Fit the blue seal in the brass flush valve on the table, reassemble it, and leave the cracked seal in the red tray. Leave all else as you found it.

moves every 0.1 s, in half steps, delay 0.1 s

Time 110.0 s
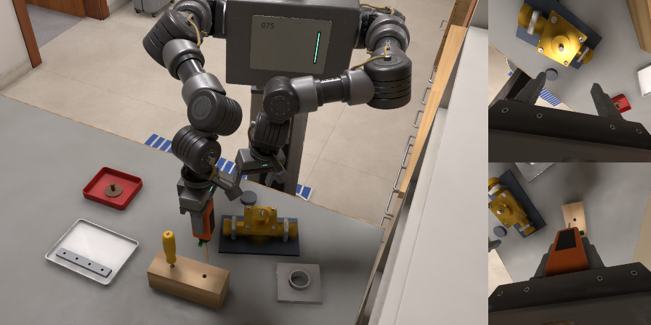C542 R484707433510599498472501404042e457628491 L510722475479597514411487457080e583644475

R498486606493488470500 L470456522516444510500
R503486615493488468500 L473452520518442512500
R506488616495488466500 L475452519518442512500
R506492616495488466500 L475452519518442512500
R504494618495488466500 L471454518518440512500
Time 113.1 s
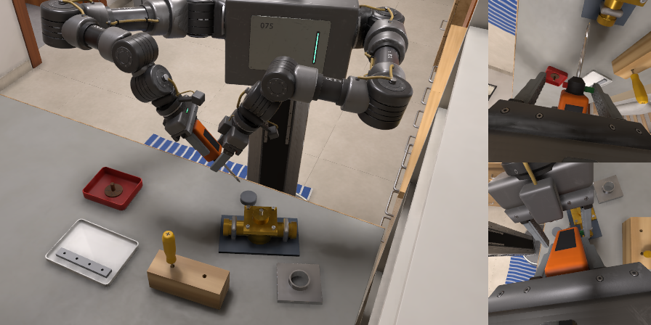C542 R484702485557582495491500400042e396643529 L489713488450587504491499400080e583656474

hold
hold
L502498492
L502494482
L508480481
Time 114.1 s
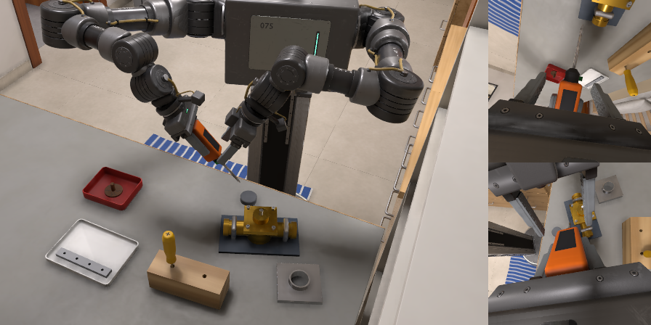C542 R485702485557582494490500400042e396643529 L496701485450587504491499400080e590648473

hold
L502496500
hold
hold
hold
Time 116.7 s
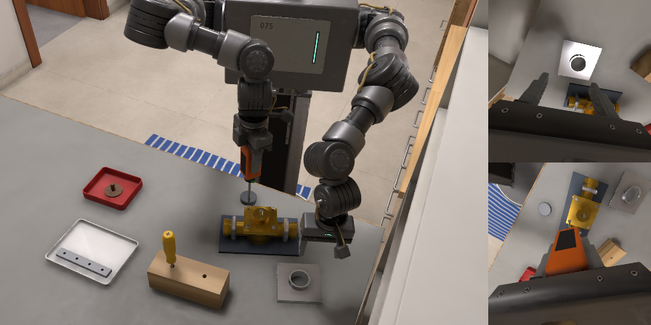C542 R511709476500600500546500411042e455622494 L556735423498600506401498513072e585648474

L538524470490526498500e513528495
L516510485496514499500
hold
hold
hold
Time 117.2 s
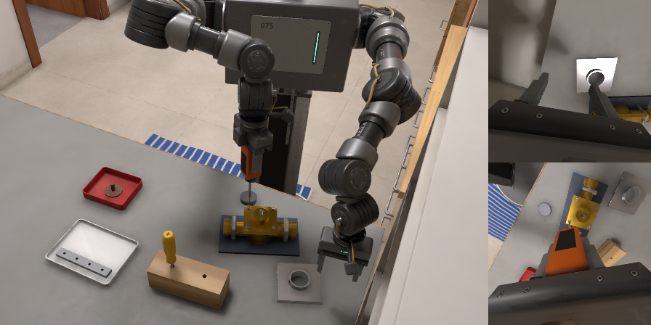C542 R511709476500600500546500411042e455622494 L562739417500600501405500530072e586652474

hold
hold
hold
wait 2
R500506500
R498514500e502504498
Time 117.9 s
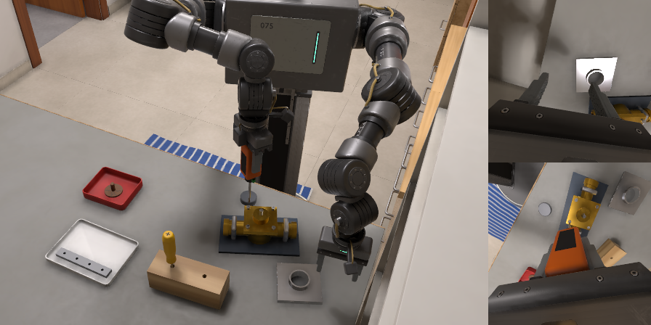C542 R511710476500600500546500411042e455622494 L562739417500600501405500530072e586652474

R498520500 L498500500
R498520500
R500520502
R500518502
R500518500
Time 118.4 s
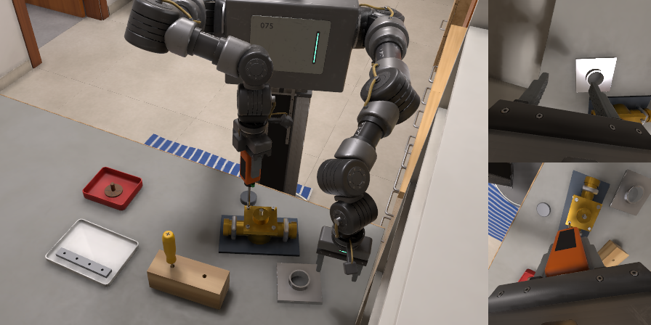C542 R511713476500600500546500411042e456624493 L562739417500600500405500530072e586652474

hold
hold
R498520500
hold
R498518500
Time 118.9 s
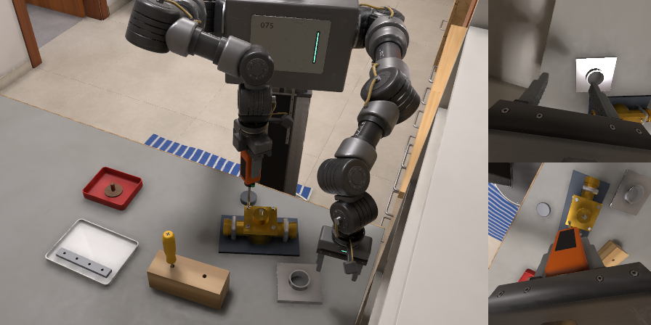C542 R511713477500600499546500411042e456624493 L562739417500600500405500530072e586653474

hold
hold
R498518500
R498518500
hold
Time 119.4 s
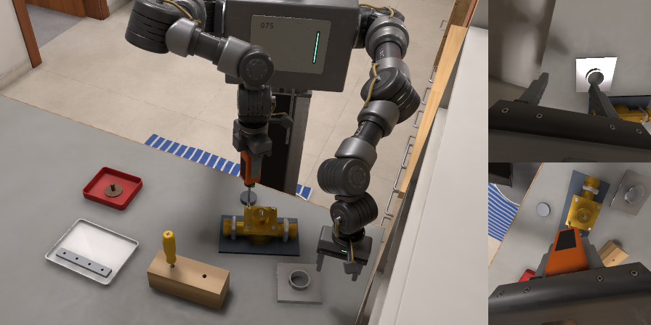C542 R511714476500600500546500411042e456624493 L562739417500600500405500530072e586653474

R498518500
hold
R500518498
hold
R498518500
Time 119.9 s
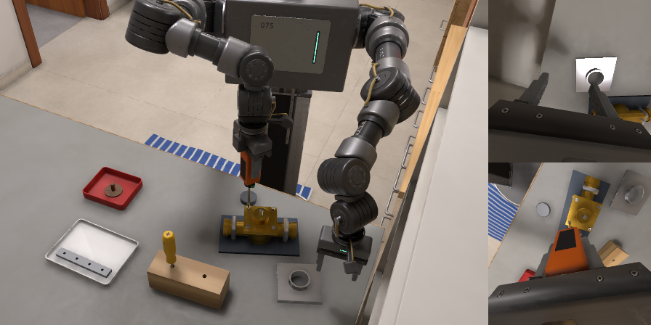C542 R511714476500600500546500411042e456624493 L562739417500600500405500530072e586653474

R498518500
hold
R498518500
hold
R500518500
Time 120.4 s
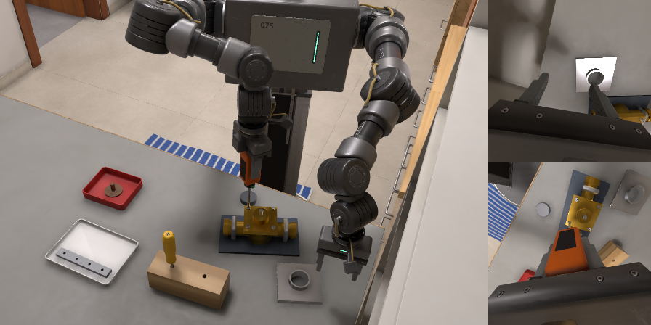C542 R511714476500600500546500411042e456625493 L562739417500600500405500530072e586653474

hold
hold
hold
hold
hold
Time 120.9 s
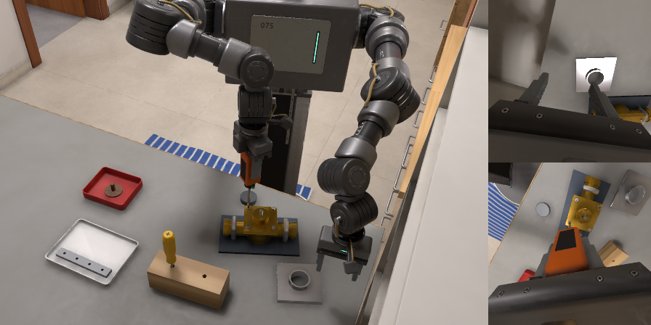C542 R511715477500600500547500412042e456625493 L562739417500600500405500530072e586653474

hold
hold
hold
hold
R498508500
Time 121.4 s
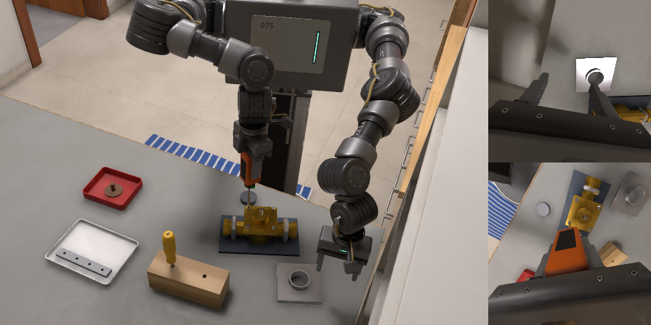C542 R511715477500600500548500412042e456625493 L562739417500600500405500530072e586653474

R498500500
R498496500500496500500
R498492500500490500500
R500480500500492500500
R504468499
R522466495
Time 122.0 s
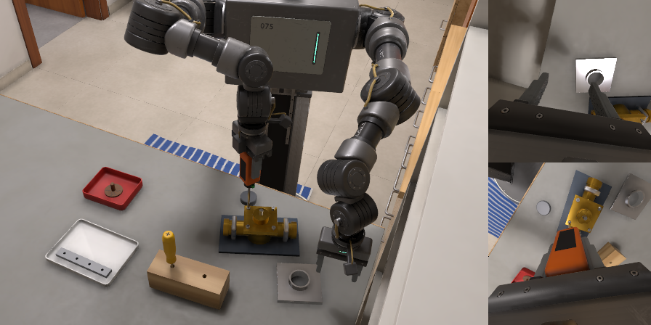C542 R511712476500600500552500414042e456622494 L562739417500600501405500530072e586652474

R542472485500502500500
R562482463500506500500e572480498
R572492445500508500500e591482498
R559498431498508500500e581496496 L502500500
R536500430498506500500e561510493
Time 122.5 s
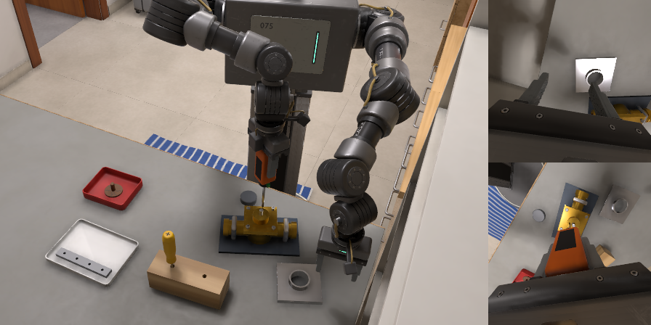C542 R524708468500600501548501412042e473619494 L562739417500600501405500530072e586652474

R513510450498504500500e536514494
R502518474
R499514494
hold
hold
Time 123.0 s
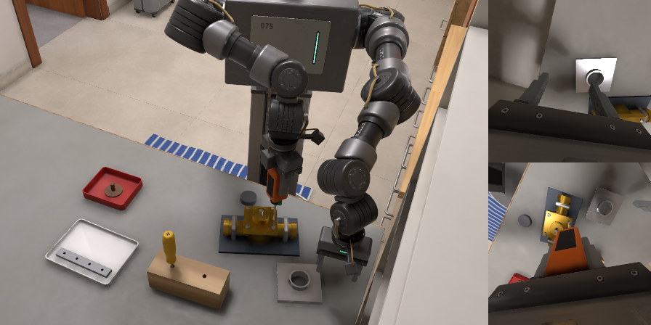C542 R527711459500600500546500411042e478622492 L562739417500600501405500530072e586652474

hold
hold
R500504500
R500510502
R502514502
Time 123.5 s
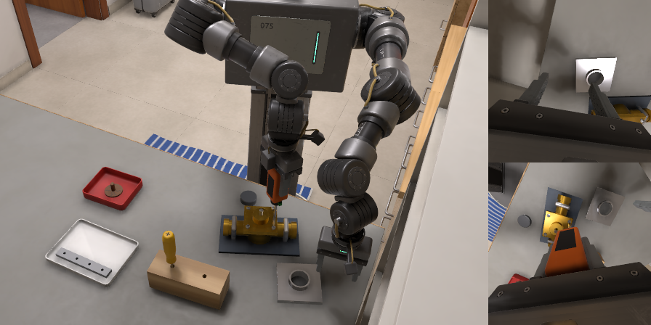C542 R527712459500600500546500411042e478623492 L562739417500600501405500530072e586652474

R500516502
R500516500
R500516500
R500516500
hold
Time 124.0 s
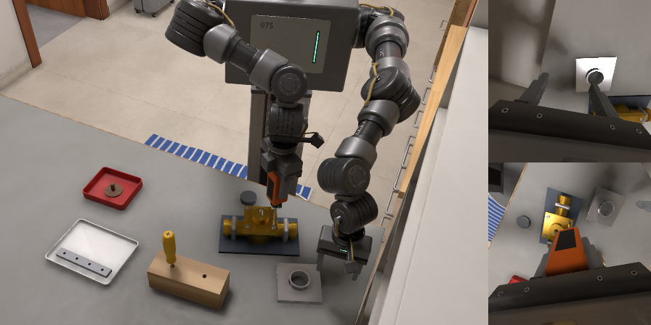C542 R528713459500600499546499411042e478624492 L562739418500600500405500530072e586652474

hold
R500518500
hold
hold
hold
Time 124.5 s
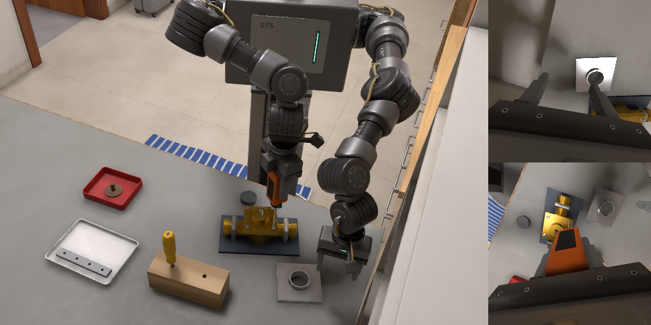C542 R528714459500600499546499411042e478624492 L562739417500600500405500530072e586652474

R498518498
hold
R500518500
R500518500
hold
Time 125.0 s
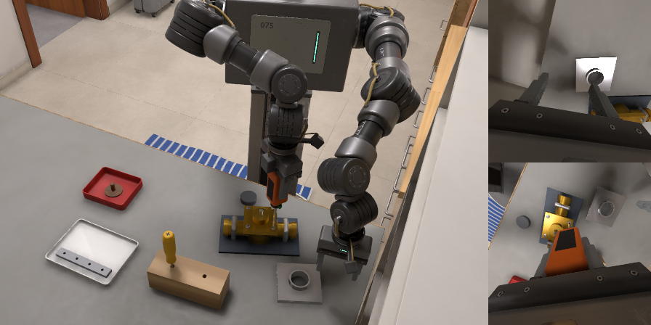C542 R528714459500600499546499411042e478624491 L562739417500600500405500530072e586652474

hold
hold
R500518500
hold
hold
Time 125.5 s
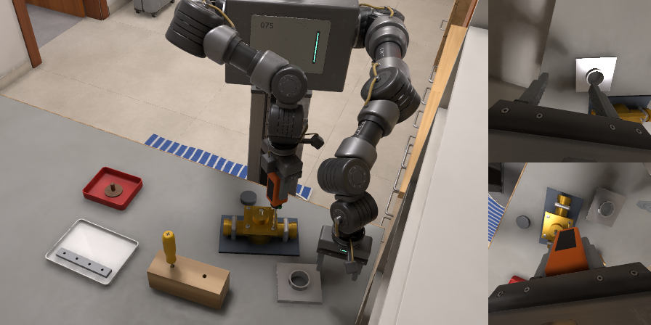C542 R528714459500600499546499411042e478624491 L562739417500600500405500530072e586652474

hold
R498518500
hold
hold
hold
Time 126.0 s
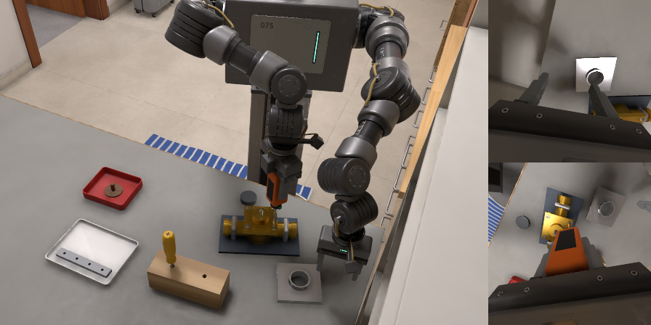C542 R528715459500600499546499411042e478624491 L562739417500600500405500530072e586652474

hold
hold
hold
R500508500
R500500500
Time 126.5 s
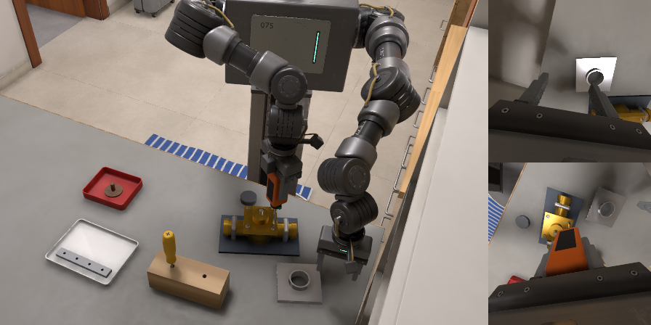C542 R528715459500600499547499412042e478624491 L562739417500600501405500530072e586652474

R500496500502496500500
R500492500502490500500
R500480500500492500500
R499466506
R500456529500506500500
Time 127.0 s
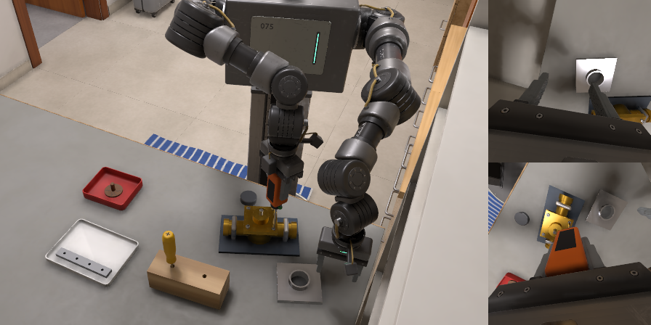C542 R528712459500600499552500415042e478622492 L562739417500600501405500530072e586652474

R502468556500506500500
R504486575502508500500
R503494577502508498500
R502506554502506500500
R502516529502504500500
